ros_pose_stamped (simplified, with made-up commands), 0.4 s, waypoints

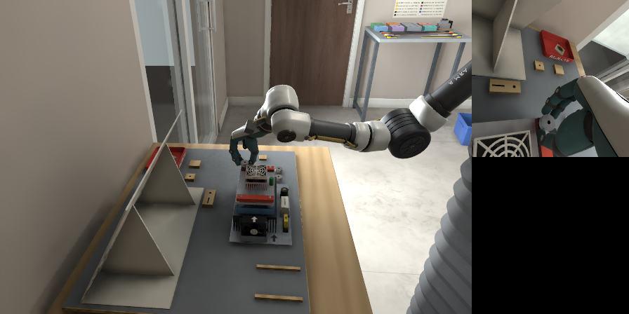R 543 -417 953, -1 0 -100, 62 -78 -1, 21, tips 15 29 124, 23 64 125, 6 66 125, -10 43 56, -22 42 51. Base. Camera 728 378 1466, -17 -84 -52, -98 21 -2
pose: {position: {x: 0.5425, y: -0.4171, z: 0.9532}, orientation: {x: -0.944, y: -0.330, z: 0.003, w: 0.003}}
gripper: {position: 0.0208}
thumb: {thumb_x: 0.0153, thumb_y: 0.0294, thumb_z: 0.1241}
index: {index_x: 0.0233, index_y: 0.0642, index_z: 0.1250}
middle: {middle_x: 0.0065, middle_y: 0.0662, middle_z: 0.1254}
ring: {ring_x: -0.0100, ring_y: 0.0432, ring_z: 0.0558}
little: {little_x: -0.0217, little_y: 0.0415, little_z: 0.0507}
base: {forward: 0.0000, left: 0.0000, turn_left: 0.000}

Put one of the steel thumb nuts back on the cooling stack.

pose: {position: {x: 0.5418, y: -0.4170, z: 0.9534}, orientation: {x: -0.717, y: -0.697, z: 0.000, w: 0.001}}
gripper: {position: 0.0200}
thumb: {thumb_x: 0.0152, thumb_y: 0.0298, thumb_z: 0.1240}
index: {index_x: 0.0226, index_y: 0.0639, index_z: 0.1249}
middle: {middle_x: 0.0065, middle_y: 0.0656, middle_z: 0.1254}
ring: {ring_x: -0.0101, ring_y: 0.0435, ring_z: 0.0556}
little: {little_x: -0.0209, little_y: 0.0407, little_z: 0.0513}
base: {forward: 0.0000, left: -0.0002, turn_left: 0.000}
